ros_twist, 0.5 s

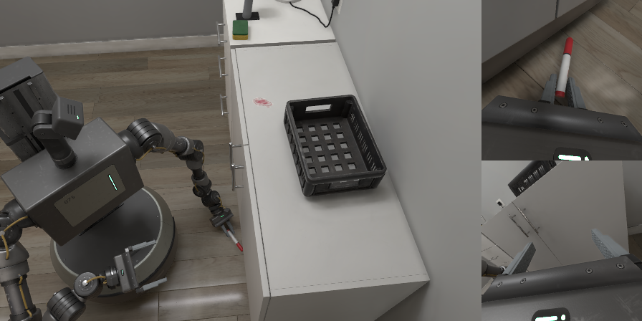R 443 25 655, 37 93 -7, 89 -38 -25, 110. L 319 440 15, 76 -9 -64, -12 -99 0, 21. Camera 908 -78 1793, -41 40 -82, 70 72 1

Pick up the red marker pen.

right_twist: {linear: {x: 0.000, y: 0.000, z: 0.000}, angular: {x: 0.00, y: 0.00, z: 0.00}}
right_gripper: {position: 0.110}
left_twist: {linear: {x: 0.000, y: 0.000, z: 0.000}, angular: {x: 0.00, y: 0.00, z: 0.00}}
left_gripper: {position: 0.009}
